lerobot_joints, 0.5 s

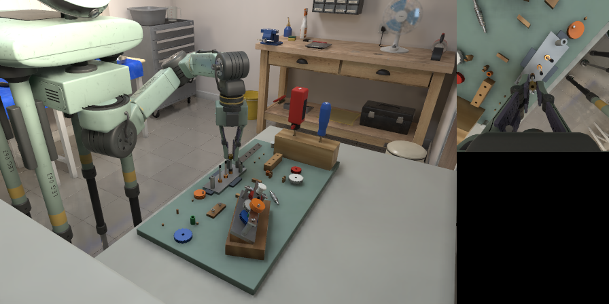R joints -100 106 63 126 -119 -101 21, 510 180 945, 0 0 -100, -81 -59 0, 12. Torso joints 574. Base. Camera 941 -519 1384, -47 75 -47, 84 54 1
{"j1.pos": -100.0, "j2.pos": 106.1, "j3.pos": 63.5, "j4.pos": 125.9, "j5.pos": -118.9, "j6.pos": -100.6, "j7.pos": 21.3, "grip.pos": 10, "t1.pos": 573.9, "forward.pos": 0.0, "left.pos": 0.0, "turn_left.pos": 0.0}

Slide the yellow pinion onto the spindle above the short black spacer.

{"j1.pos": -100.1, "j2.pos": 103.6, "j3.pos": 66.7, "j4.pos": 128.6, "j5.pos": -115.3, "j6.pos": -98.8, "j7.pos": 20.5, "grip.pos": 0, "t1.pos": 573.9, "forward.pos": 0.0, "left.pos": 0.0, "turn_left.pos": 0.0}
